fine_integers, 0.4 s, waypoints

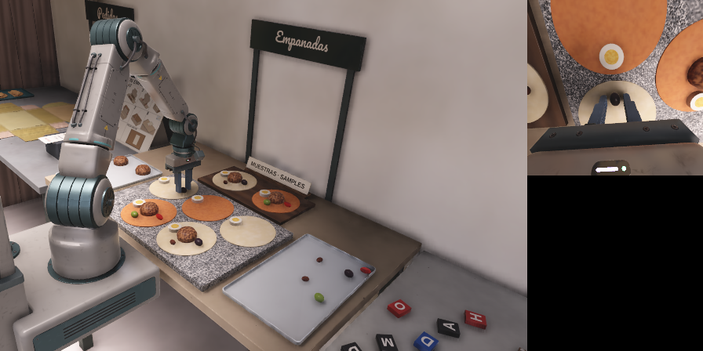R 482 188 862, 0 -1 -100, -100 -2 0, 29. Base. Camera -276 -778 1489, 70 58 -42, 67 -74 9
48202,18775,86235,22307,-21973,66,2905,0,0,0

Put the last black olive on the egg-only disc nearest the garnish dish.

48567,15150,88810,22299,-21968,73,2905,-11,0,-1
